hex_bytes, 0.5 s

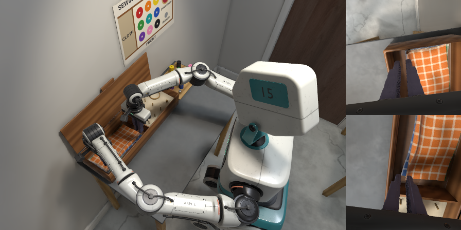R -150 1012 636, 0 100 -1, -83 0 55, 12. L -270 1013 454, 0 100 0, -83 0 55, 12. Base. Camera 1107, 1 81 58, 100 -1 0

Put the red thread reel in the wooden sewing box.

8007FF6FC800800800E777FE8056FD800800800E76800800800
